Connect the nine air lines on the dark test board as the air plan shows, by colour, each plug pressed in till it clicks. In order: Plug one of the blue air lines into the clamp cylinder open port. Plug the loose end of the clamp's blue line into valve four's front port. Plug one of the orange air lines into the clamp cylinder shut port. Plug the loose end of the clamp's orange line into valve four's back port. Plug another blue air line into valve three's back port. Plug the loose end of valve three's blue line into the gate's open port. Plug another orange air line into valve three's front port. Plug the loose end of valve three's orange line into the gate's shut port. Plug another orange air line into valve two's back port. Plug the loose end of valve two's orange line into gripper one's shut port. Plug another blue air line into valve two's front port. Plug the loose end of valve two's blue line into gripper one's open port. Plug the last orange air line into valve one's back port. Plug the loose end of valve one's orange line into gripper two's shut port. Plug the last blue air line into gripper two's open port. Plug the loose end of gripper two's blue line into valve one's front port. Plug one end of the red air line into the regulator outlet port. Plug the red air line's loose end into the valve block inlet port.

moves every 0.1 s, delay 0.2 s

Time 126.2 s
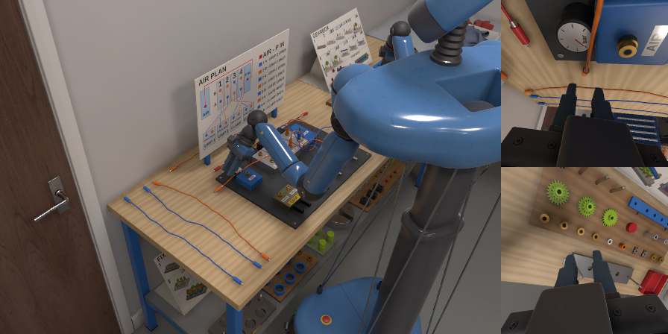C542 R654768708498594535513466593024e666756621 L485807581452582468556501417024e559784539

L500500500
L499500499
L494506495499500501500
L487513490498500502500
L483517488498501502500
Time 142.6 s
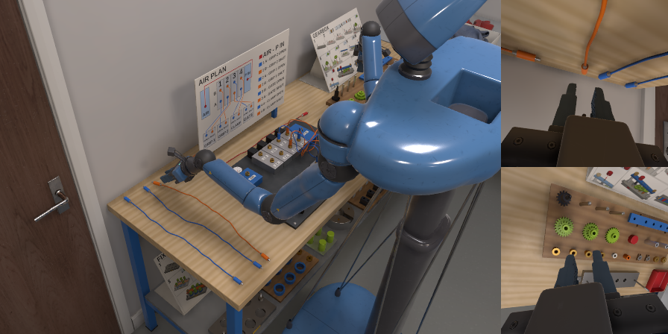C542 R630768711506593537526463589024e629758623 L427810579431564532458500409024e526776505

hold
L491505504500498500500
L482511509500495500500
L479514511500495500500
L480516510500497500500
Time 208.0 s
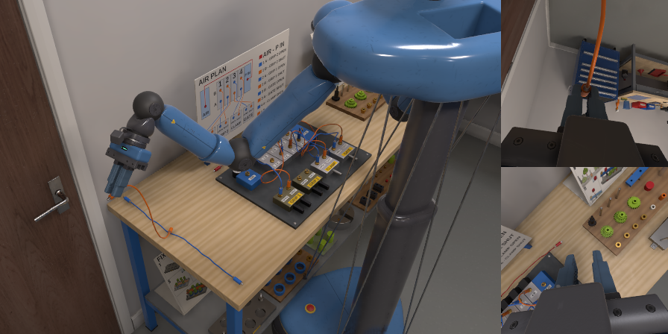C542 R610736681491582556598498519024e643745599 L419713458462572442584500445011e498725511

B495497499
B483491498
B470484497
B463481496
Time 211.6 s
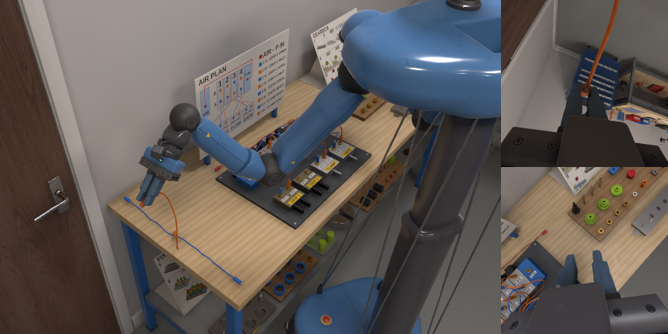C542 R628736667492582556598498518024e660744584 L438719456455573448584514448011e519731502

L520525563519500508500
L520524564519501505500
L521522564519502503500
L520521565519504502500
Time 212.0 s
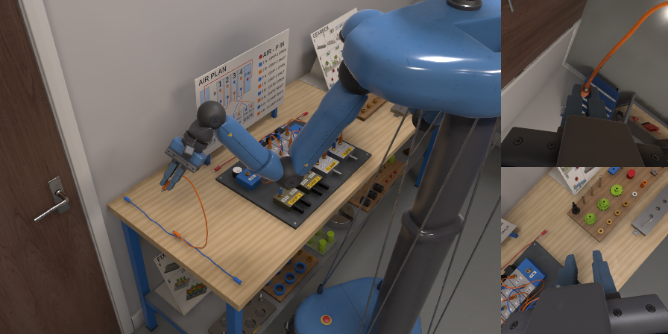C542 R628736667492582556598498518024e660744584 L448731485445578469581541459011e533742510

L520520566518505500500
L521520566517506498500
L522520567517507497500
L522520566517508495500
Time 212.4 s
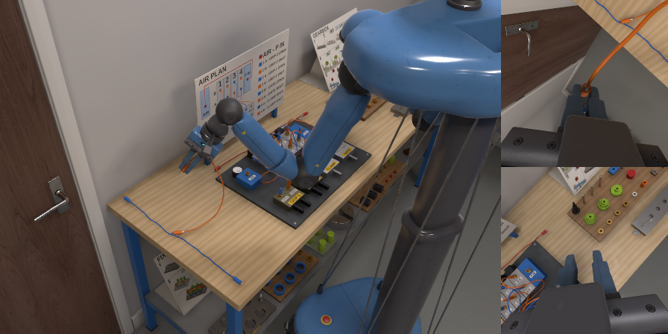C542 R628736667492582556598498518024e660744584 L458740514443582494579552467011e546748517

L523519566517509494500
L525519565516510493500
L528519564515510491500
L530519564514510490500
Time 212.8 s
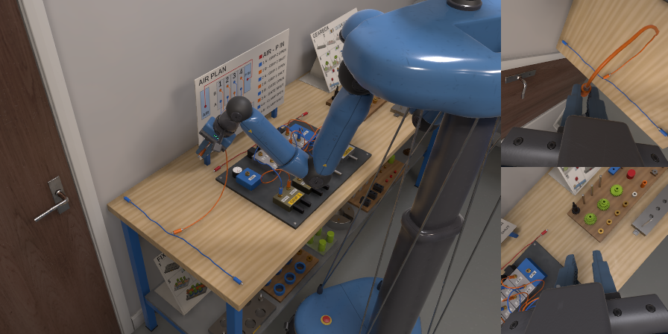C542 R628736667492582556598498518024e660744584 L468748542450584520579554471011e557750520

L532519563514510489500
L535518561514510487500
L538517559513509486500
L540517557512508485500
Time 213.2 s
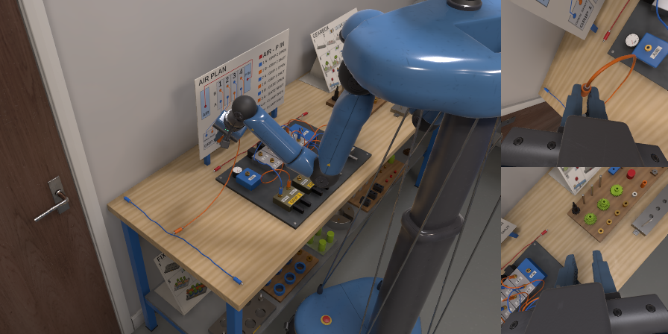C542 R628736667492582556598498518024e660744584 L482757570468584543583547470011e563751521

L543516555511507483500
L545516553511505481500
L546517552510501479500
L543520550509497477500
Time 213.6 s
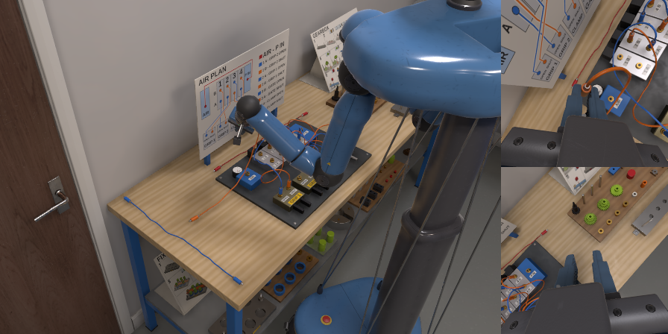C542 R628736667492582556598498518024e660744584 L500764594493580559589532467011e566752522

L529532540507493479500
L514545529504491483500
L505549516502493490500
L501547505501497496500
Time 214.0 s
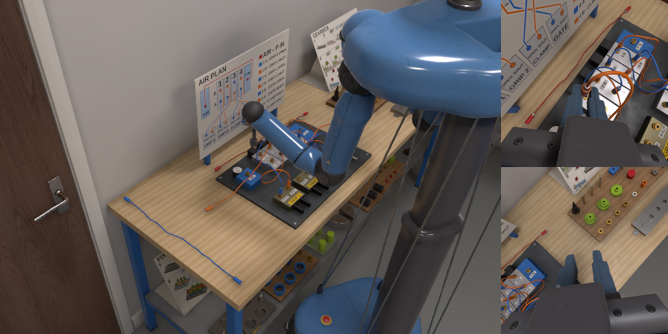C542 R628736667492582556598498518024e660744584 L516776613513572568597506476011e568752523

L500542500500499499500
L500535499
L500527498
L500521498
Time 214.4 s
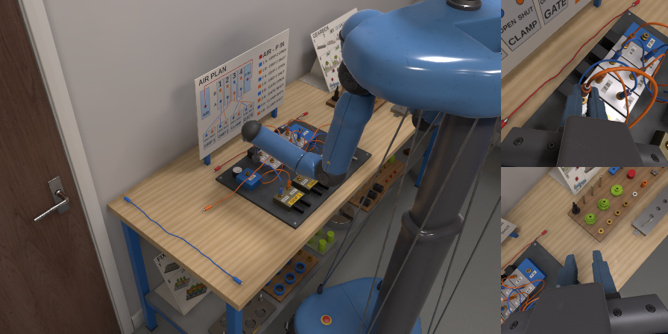C542 R628736667492582556598498518024e660744584 L516796616515571569598499480011e569752523

L500511499
L500503500500499500500
hold
hold
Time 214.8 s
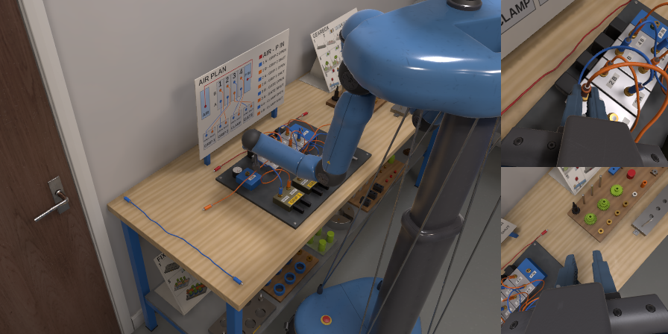C542 R628736667492582556598498518024e660744584 L516803615514571569598500480011e568752523

hold
hold
L503502499
L504505498
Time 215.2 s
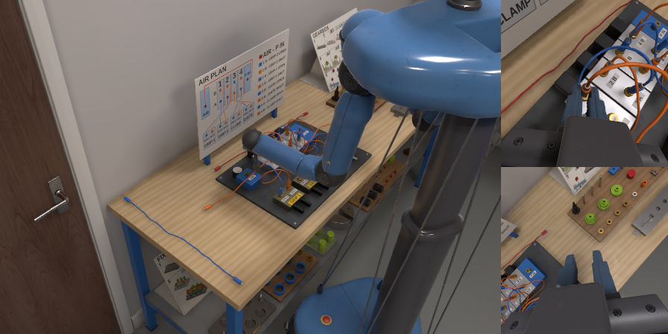C542 R628736667492582556598498518024e660744584 L517803615514571569598500481011e569752523

L503506498
L501507499
L500507500
L500506500500500501500
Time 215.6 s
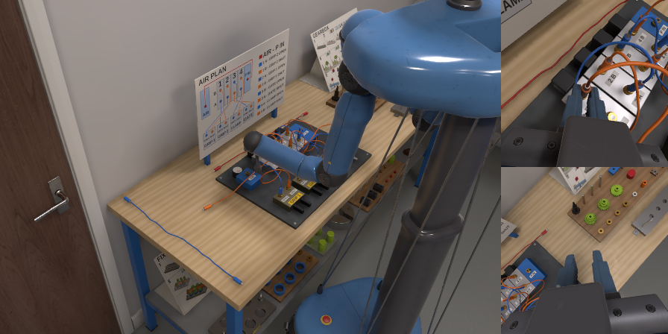C542 R628736667492582556598498518024e660744584 L518805615514571569598500481011e569752522

hold
hold
hold
L500507499
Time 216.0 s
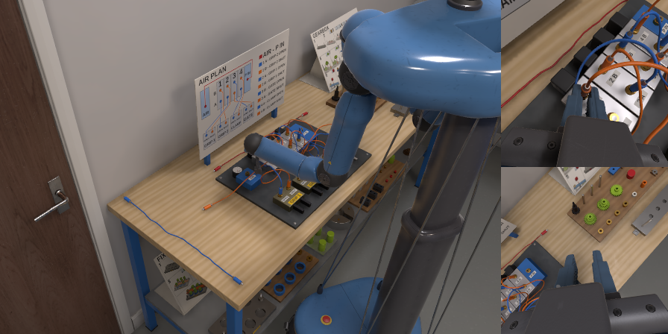C542 R629736667492582556598498518024e660744584 L518807615513570570598501481011e569752522

L500511498
L500514498
L500515498
L500513499
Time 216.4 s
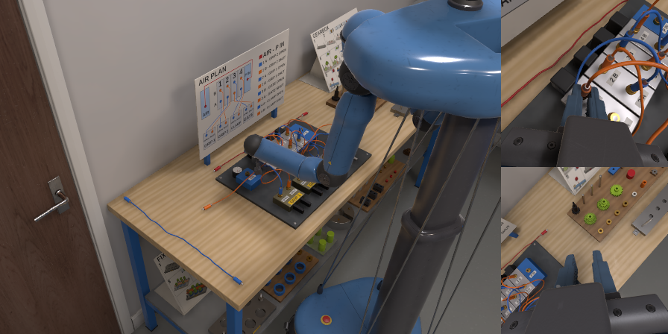C542 R629736666492582556598498518024e660744584 L518808615513569571598501481011e569752523

L500511498
L500507498
L500503498
L500500498
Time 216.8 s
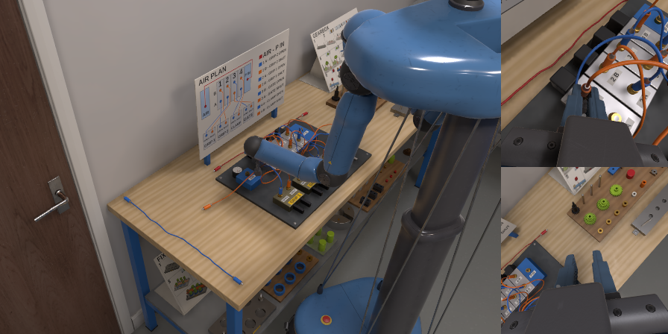C542 R629736666492582556598498518024e660744584 L518809615513569571598501481011e569752523

L500498498
hold
hold
hold
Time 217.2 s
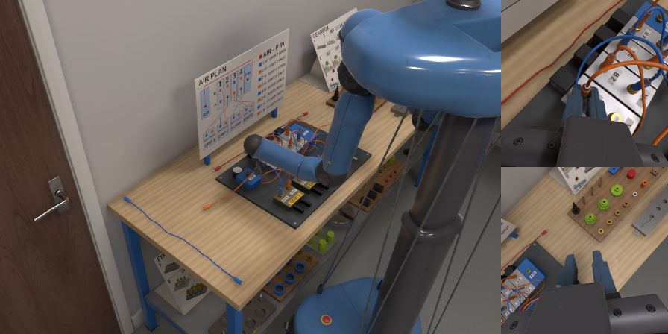C542 R628736667492582556598498518024e660745584 L518809615514571570598500481011e569752522

L500498498
hold
hold
L500499499
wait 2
